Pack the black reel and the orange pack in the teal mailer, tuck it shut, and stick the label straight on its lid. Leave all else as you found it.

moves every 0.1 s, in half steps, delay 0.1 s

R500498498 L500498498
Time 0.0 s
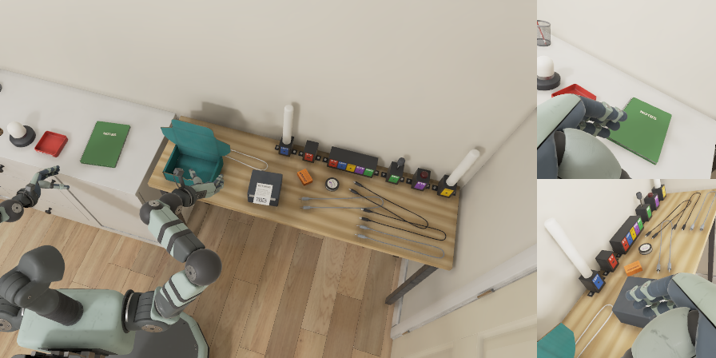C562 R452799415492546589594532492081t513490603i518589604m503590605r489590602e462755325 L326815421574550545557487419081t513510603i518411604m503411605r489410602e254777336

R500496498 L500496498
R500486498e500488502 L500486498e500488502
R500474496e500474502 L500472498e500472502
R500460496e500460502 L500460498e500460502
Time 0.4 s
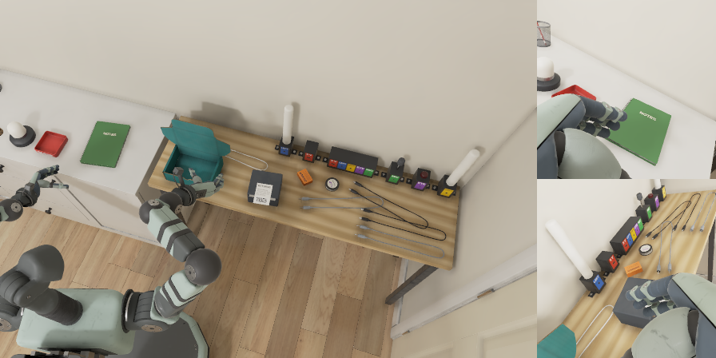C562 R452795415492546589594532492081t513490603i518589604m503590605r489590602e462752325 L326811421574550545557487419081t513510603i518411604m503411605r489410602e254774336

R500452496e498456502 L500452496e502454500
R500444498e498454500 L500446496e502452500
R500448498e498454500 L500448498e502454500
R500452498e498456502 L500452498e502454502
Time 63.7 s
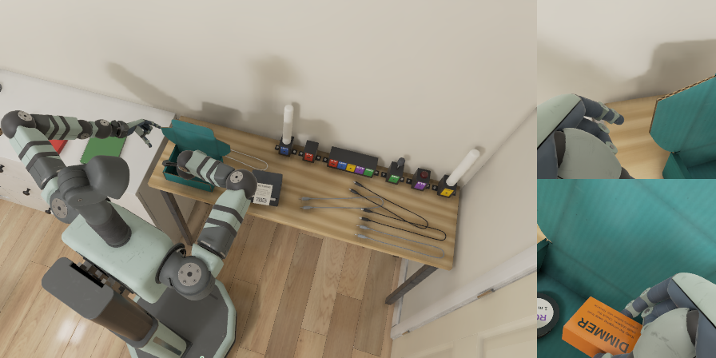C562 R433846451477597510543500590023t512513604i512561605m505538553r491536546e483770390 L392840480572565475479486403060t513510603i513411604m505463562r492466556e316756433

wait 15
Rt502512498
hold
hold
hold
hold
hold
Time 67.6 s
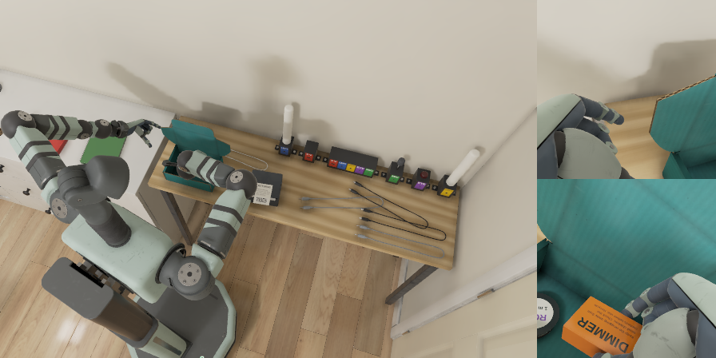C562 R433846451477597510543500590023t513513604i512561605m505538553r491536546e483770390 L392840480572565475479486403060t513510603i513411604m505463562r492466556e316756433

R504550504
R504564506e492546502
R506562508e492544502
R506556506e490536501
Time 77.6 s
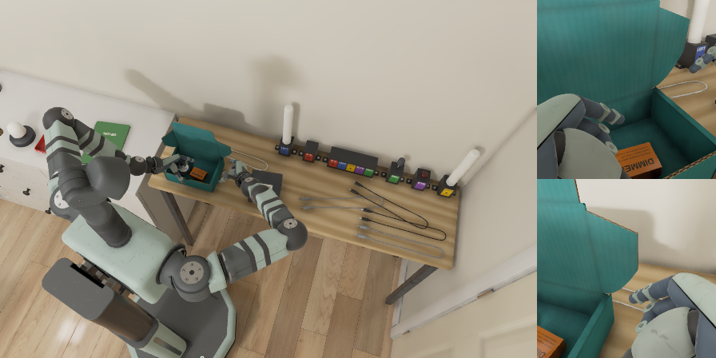C562 R468844447427565520537512592060t513490603i513589604m505536563r491534555e519779356 L431852446567569473464498407061t513510603i513411604m505463562r492466556e342771449

R535462558496504502500 L571518492504502500500
R510476535 L550526495
R495490512 L534530496
R476498499 L524522497
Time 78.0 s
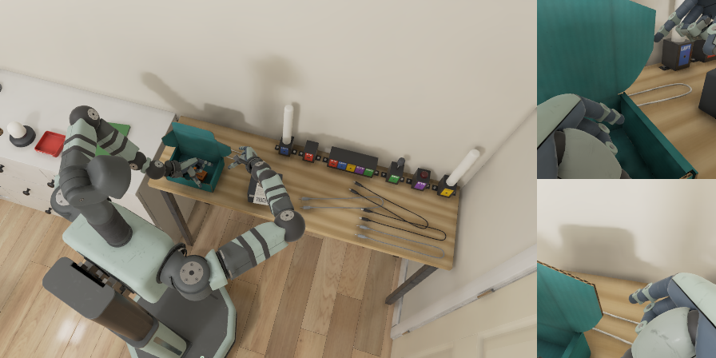C562 R472840455426565520538515591060t513490603i513589604m505536563r491534555e517776360 L444858445566570473463500407061t513510603i513411604m505463562r492466556e357776452

R458498498 L520510501
R454500493e493510510
R461500486
R471500474 L498500500
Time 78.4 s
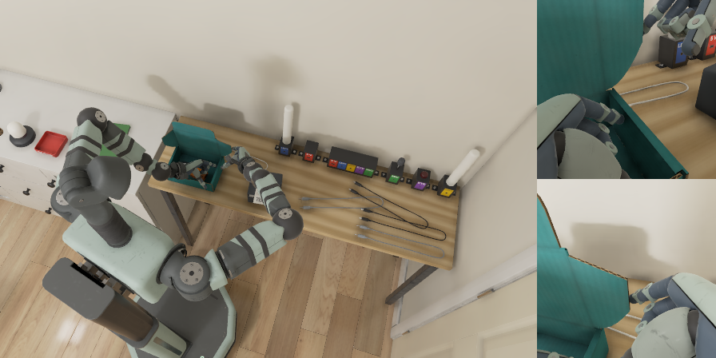C562 R463840453427565520538514591061t513490603i512589604m505536563r491534555e516777361 L446859445566570474463500407061t513511603i513411604m505463562r492466556e359777452

R476496467 Lt499500500
R472498464
R466498468
R461500474i501498501
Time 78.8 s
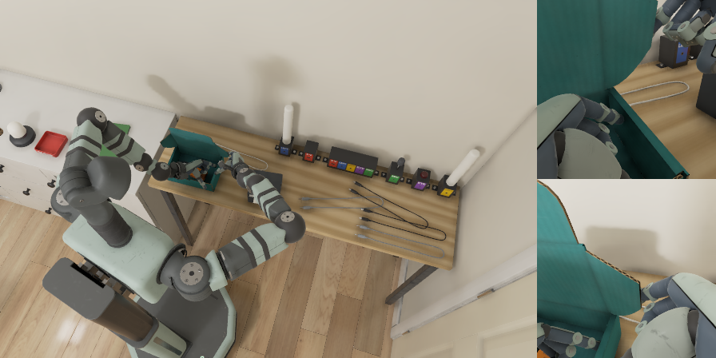C562 R458839447427565521539514591062t513490603i512591603m505536563r491534555e517776359 L446859445566570474463500407063t513512603i513411604m505463562r492466556e359777452

R459500482i501497501
R455500489 Lt499498501
R452500495i502494503 Lt499497501
R452500503
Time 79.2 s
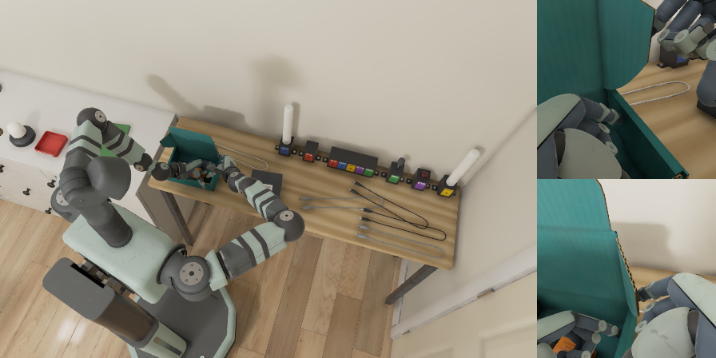C562 R451839445427565521539514591062t513490603i512592602m505536563r491534555e516776361 L446859445566570474464500407062t513512603i512410603m505463562r492466556e359777452

R466500504i503493503
R512500495 Li501502501
R557498485e524502461 L498496496t499498501
R575490490504500500500 L486484495
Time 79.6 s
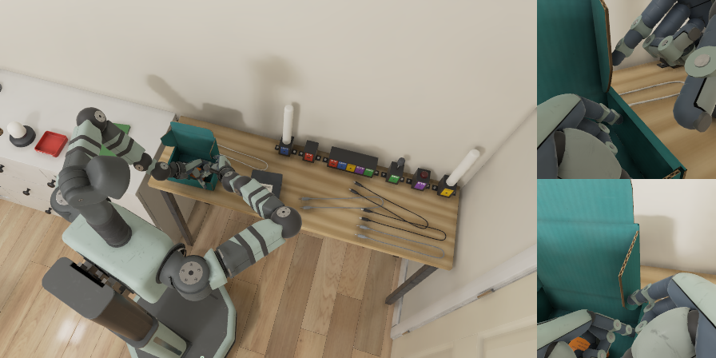C562 R452839445427565521538514591059t513490603i514586605m505536563r491534555e517776360 L445859445566570474463500407061t513510603i512411604m505463562r492466556e359777452

R564484506508502498500 L472470494
R536472536512504497500i499503499 L460460498500500498500t500501500
R513466561514504495500 L448454507i500499500
R494468566514502495500 L431440516498496498500
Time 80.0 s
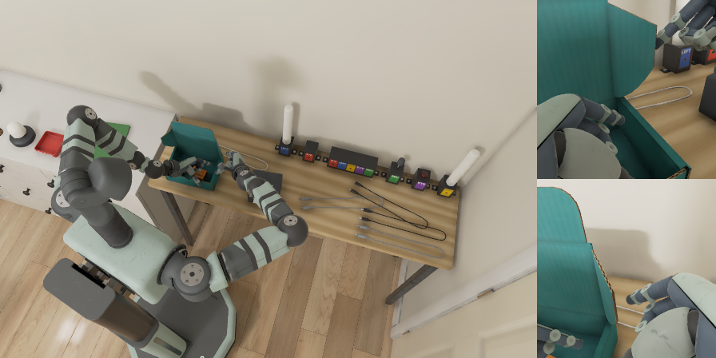C562 R461835451428564527540507591060t513490603i514588604m505536563r491534555e518775359 L438851445567570474464500407060t512510604i513412604m505463562r492466556e349771451

R489476553512502495500 L421428524498494498500e390452464
R492486528 L416420525500494498500e375454447
L418422525500492498500e376466433
R500498496502502500500 L429432524500492498500e380496423
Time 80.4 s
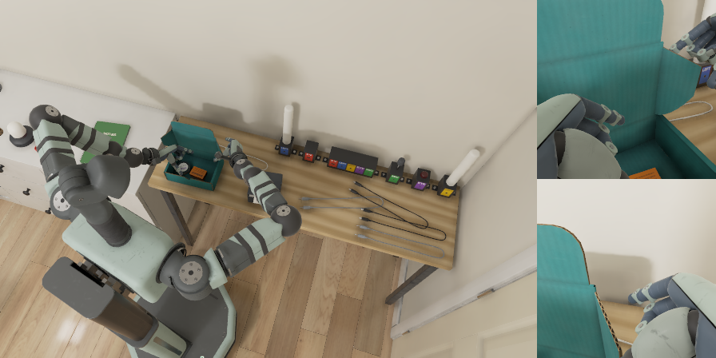C562 R460832459430564531541501591060t513490603i513588604m505536563r491534555e515775363 L421836451570568477469500405060t512510603i513412604m505463562r492466556e324762440

R502500496 L437442524500492498500e387544413
L440446533500492498500e395592404
L435448552502490496500
L440468567500488496500
